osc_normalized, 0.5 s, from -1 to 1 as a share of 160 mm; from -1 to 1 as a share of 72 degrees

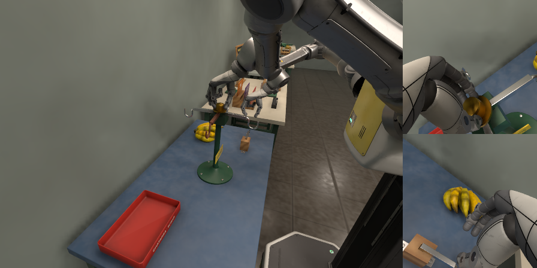R 491 -344 190, 0 0 -100, 100 -1 0, 36, tips 14 25 134, 26 77 135, 7 77 135, -10 43 71. L 581 -25 338, 0 0 -100, -100 5 0, 25, tips 15 -30 134, 26 -70 135, 6 -70 135, -11 -47 60. Base. Camera 387 704 616, 30 -82 -48, -93 -36 3

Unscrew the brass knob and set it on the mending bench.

[0.000, -0.002, -0.001, 0.000, 0.000, 0.000, 0.31, 0.000, 0.000, 0.000, 0.000, 0.000, 0.000, 0.000, 0.000, 0.000, 0.000, 0.000, 0.000, -0.001, 0.001, 0.002, 0.000, -0.006, 0.762, 0.81, 0.000, 0.000, 0.000, 0.000, 0.000, 0.000, 0.003, -0.010, 0.007, 0.000, 0.000, 0.000, 0.000, 0.000, 0.000]
